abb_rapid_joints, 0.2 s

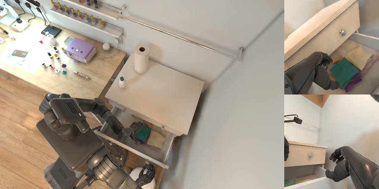R joints 12 66 -109 90 90 114 7, 199 -397 196, 88 29 -37, 46 -43 78, 37, tips 15 23 124, 21 74 125, 4 75 125, -12 73 122, -28 75 110. L joints 41 -8 -86 94 -3 -99 93, 324 -176 198, 1 -12 -99, -100 -6 0, 69, tips 15 -5 125, 21 -89 125, 4 -89 126, -13 -90 122, -28 -91 108. Torso joints 215. Base. Camera 148 -302 1397, 33 25 -91, 69 -73 5
T_ROB_R: MoveAbsJ [12.2,66.4,-108.9,90.0,89.5,113.7,6.9], vmax, fine, tool0;
T_ROB_R: g_MoveTo 36.7;
T_ROB_R: Set_thumb [15.3,22.8,124.1];
T_ROB_R: Set_index [20.8,73.9,125.2];
T_ROB_R: Set_middle [3.8,75.1,125.2];
T_ROB_R: Set_ring [-12.4,72.9,121.8];
T_ROB_R: Set_little [-27.8,75.1,109.5];
T_ROB_L: MoveAbsJ [41.3,-8.0,-86.4,94.3,-3.4,-98.5,92.7], vmax, fine, tool0;
T_ROB_L: g_MoveTo 69.0;
T_ROB_L: Set_thumb [14.7,-4.9,124.7];
T_ROB_L: Set_index [21.3,-88.9,125.5];
T_ROB_L: Set_middle [3.9,-88.8,125.6];
T_ROB_L: Set_ring [-12.7,-89.6,122.0];
T_ROB_L: Set_little [-27.8,-91.0,108.5];
Set_torso [215.5];
Set_base [0.0,0.0,0.0];

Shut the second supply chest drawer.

T_ROB_R: MoveAbsJ [8.7,64.0,-104.8,87.4,89.2,111.8,6.6], vmax, fine, tool0;
T_ROB_R: g_MoveTo 30.4;
T_ROB_R: Set_thumb [15.3,24.8,124.1];
T_ROB_R: Set_index [20.8,69.3,125.5];
T_ROB_R: Set_middle [3.6,69.6,125.4];
T_ROB_R: Set_ring [-12.4,70.8,121.8];
T_ROB_R: Set_little [-27.8,72.1,109.5];
T_ROB_L: MoveAbsJ [46.5,-9.1,-85.2,97.0,5.8,-102.2,92.6], vmax, fine, tool0;
T_ROB_L: g_MoveTo 69.2;
T_ROB_L: Set_thumb [14.8,-4.6,124.7];
T_ROB_L: Set_index [21.2,-88.8,125.4];
T_ROB_L: Set_middle [4.0,-89.1,125.6];
T_ROB_L: Set_ring [-12.7,-89.9,122.0];
T_ROB_L: Set_little [-27.8,-91.2,108.4];
